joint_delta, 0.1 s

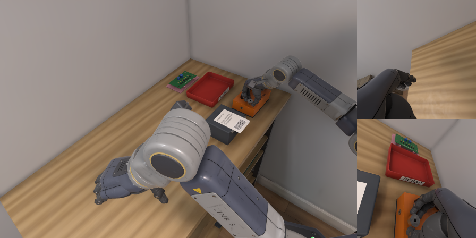R joints 24 -10 10 115 -9 -70 18, 336 -410 74, -1 1 -100, 63 -78 -1, 23, tips 16 29 124, 24 66 125, 6 67 125, -10 42 56, -22 42 51. L joints -4 42 -3 99 -2 -104 6, 553 155 277, 0 0 -100, -100 0 0, 96, tips 15 12 123, 21 -106 124, 4 -106 125, -13 -107 122, -28 -104 102. Torso joints 698. Base. Camera 375 325 697, 26 -66 -71, -96 -28 -9

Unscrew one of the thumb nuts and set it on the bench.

R477545424465312385809501t500499500i500499500m500500500r500499502l500498502 B500500500
